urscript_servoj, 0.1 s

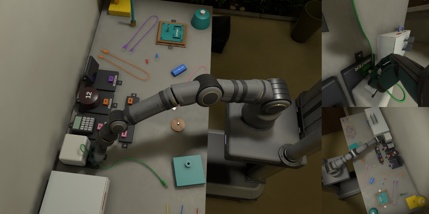R joints -8 69 25 44 1 31 -106, 699 247 42, 68 -12 -72, -9 96 -25, 1, tips 16 29 90, 16 48 92, 5 38 52. Torso joints 542. Base. Camera 436 509 1047, 2 -44 -90, -99 -12 4
servoj([-0.1418, 1.2105, 0.4287, 0.7625, 0.0172, 0.5426, -1.8502])
rq_move(250)
set_thumb([0.016, 0.029, 0.090])
set_index([0.016, 0.048, 0.092])
set_middle([0.005, 0.038, 0.052])
set_torso([0.542])
set_base([0.000, 0.000, 0.0000])

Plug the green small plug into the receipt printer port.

servoj([-0.0870, 1.1464, 0.4757, 0.9535, 0.0150, 0.3411, -1.9242])
rq_move(255)
set_thumb([0.016, 0.039, 0.086])
set_index([0.017, 0.039, 0.086])
set_middle([0.005, 0.037, 0.053])
set_base([0.000, 0.000, -0.0001])
